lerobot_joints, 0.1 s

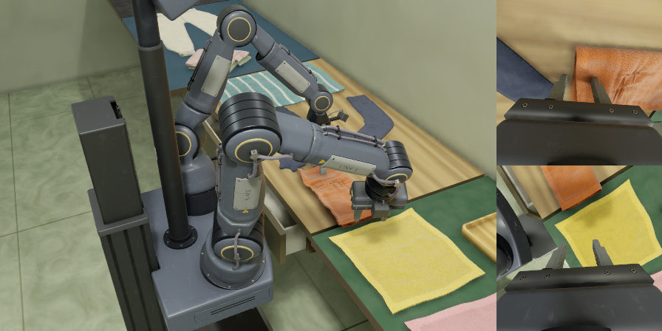R joints 24 -2 10 115 3 58 -82, 363 -261 278, 15 34 -93, 91 -42 0, 50. L joints -29 36 -19 105 -3 44 14, 442 101 155, -1 -11 -99, -1 -99 11, 46. Torso joints 419. Base. Camera -197 -929 1032, 30 75 -59, 92 -39 -4
{"right_j1.pos": 24.2, "right_j2.pos": -2.0, "right_j3.pos": 10.2, "right_j4.pos": 115.2, "right_j5.pos": 3.0, "right_j6.pos": 58.1, "right_j7.pos": -82.4, "right_grip.pos": 45, "left_j1.pos": -28.8, "left_j2.pos": 36.0, "left_j3.pos": -19.4, "left_j4.pos": 105.2, "left_j5.pos": -3.4, "left_j6.pos": 43.8, "left_j7.pos": 14.4, "left_grip.pos": 42, "t1.pos": 418.7, "forward.pos": 0.0, "left.pos": 0.0, "turn_left.pos": 0.0}

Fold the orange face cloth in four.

{"right_j1.pos": 24.2, "right_j2.pos": -1.9, "right_j3.pos": 10.2, "right_j4.pos": 115.2, "right_j5.pos": 3.0, "right_j6.pos": 58.1, "right_j7.pos": -82.4, "right_grip.pos": 45, "left_j1.pos": -28.4, "left_j2.pos": 36.4, "left_j3.pos": -19.3, "left_j4.pos": 105.6, "left_j5.pos": -3.2, "left_j6.pos": 42.6, "left_j7.pos": 14.3, "left_grip.pos": 42, "t1.pos": 418.7, "forward.pos": 0.1, "left.pos": -0.1, "turn_left.pos": 0.0}
